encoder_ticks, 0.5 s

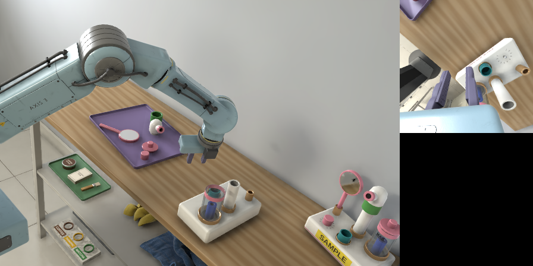R joints 35 48 11 78 -5 62 72, 626 -246 159, 16 25 -95, 84 -55 0, 30. Torso joints 542. Base. Camera -111 -779 818, 67 51 -53, 68 -72 17
2445,2592,2172,2938,1987,2758,2864,30,542,0,0,2048

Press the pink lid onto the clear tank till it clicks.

2247,2593,2100,2990,1964,2662,3107,30,542,0,0,2048
